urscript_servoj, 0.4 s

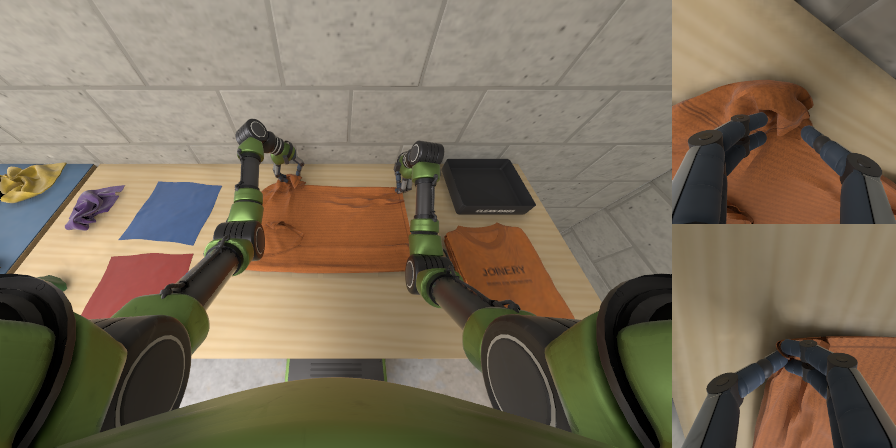R joints 5 29 86 11 -76 164, 691 -249 48, 0 0 -100, -98 -21 0, 0, tips 0 -5 141, 12 6 144, -12 7 144. L joints 4 42 64 41 -87 114, 744 180 61, 6 -7 -100, 40 -91 9, 36, tips 0 27 146, 12 -26 147, -12 -26 147. Torso joints 529. Base. Head 0 58. Camera 105 0 721, 53 0 -85, 0 -100 0
servoj([0.0793, 0.5023, 1.5096, 0.1887, -1.3337, 2.8708]) # right
rq_move(255) # right
set_thumb([0.000, -0.005, 0.141]) # right
set_index([0.012, 0.006, 0.144]) # right
set_middle([-0.012, 0.007, 0.144]) # right
servoj([0.0634, 0.7397, 1.1157, 0.7218, -1.5145, 1.9939]) # left
rq_move(181) # left
set_thumb([0.000, 0.027, 0.146]) # left
set_index([0.012, -0.026, 0.147]) # left
set_middle([-0.012, -0.026, 0.147]) # left
set_torso([0.529])
set_base([0.000, 0.000, 0.0000])
set_head([0.0001, 1.0114])

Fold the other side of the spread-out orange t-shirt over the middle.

servoj([0.0796, 0.5016, 1.5115, 0.1890, -1.3348, 2.8709]) # right
set_thumb([0.000, 0.010, 0.133]) # right
set_index([0.012, -0.007, 0.138]) # right
set_middle([-0.012, -0.006, 0.138]) # right
servoj([0.0613, 0.8504, 0.8340, 0.7670, -1.5145, 1.8739]) # left
rq_move(180) # left
set_thumb([0.000, 0.028, 0.146]) # left
